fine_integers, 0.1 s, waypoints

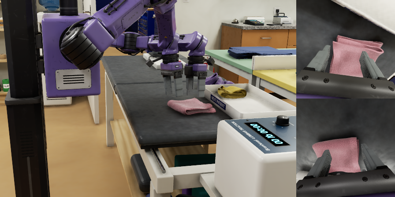R 448 31 68, 9 -13 -99, -17 97 -15, 73. L 548 48 54, -4 -16 -99, 17 -97 15, 72. Base. Camera -19 -1263 439, 26 93 -28, 96 -26 1
44764,3081,6815,-2776,30402,-2175,7268,54794,4754,5358,29743,2569,-789,7199,0,0,0

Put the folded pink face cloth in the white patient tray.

44736,3180,6000,-3014,30405,-2197,7268,54931,5158,2042,29756,2821,-642,7199,1,0,-11
